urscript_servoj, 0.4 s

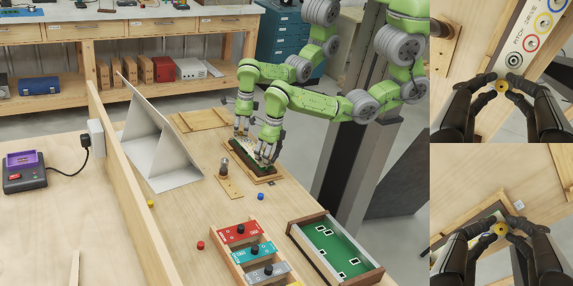R joints -18 -29 80 56 129 137 -92, 436 -83 71, -1 0 -100, -52 -85 0, 14, tips 18 -15 146, 18 15 146, -18 15 147, -18 -15 147. L joints -14 -34 84 55 50 -134 91, 434 111 72, 0 0 -100, -89 -45 0, 13, tips 18 15 147, 18 -15 146, -18 -15 147, -18 15 146. Torso joints 759. Base. Camera 1110 1011 837, -38 -75 -54, -91 41 8
servoj([-0.3097, -0.5064, 1.3899, 0.9827, 2.2467, 2.3844, -1.6113]) # right
rq_move(227) # right
set_thumb([0.018, -0.015, 0.146]) # right
set_index([0.018, 0.015, 0.146]) # right
set_middle([-0.018, 0.015, 0.147]) # right
set_ring([-0.018, -0.015, 0.147]) # right
servoj([-0.2403, -0.5850, 1.4728, 0.9564, 0.8698, -2.3404, 1.5797]) # left
rq_move(228) # left
set_thumb([0.018, 0.015, 0.147]) # left
set_index([0.018, -0.015, 0.146]) # left
set_middle([-0.018, -0.015, 0.147]) # left
set_ring([-0.018, 0.015, 0.146]) # left
set_torso([0.759])
set_base([0.000, 0.000, 0.0000])

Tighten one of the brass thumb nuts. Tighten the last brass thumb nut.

servoj([-0.3090, -0.5389, 1.4608, 0.9155, 2.2897, 2.3252, -2.5488]) # right
set_thumb([0.018, -0.015, 0.147]) # right
set_middle([-0.018, 0.016, 0.146]) # right
set_ring([-0.018, -0.015, 0.146]) # right
servoj([-0.2413, -0.5976, 1.4939, 0.9382, 0.8505, -2.3157, 2.5449]) # left
rq_move(229) # left
set_thumb([0.018, 0.014, 0.146]) # left
set_index([0.018, -0.014, 0.146]) # left
set_ring([-0.018, 0.015, 0.147]) # left
set_torso([0.757])
set_base([0.000, 0.000, 0.0002])
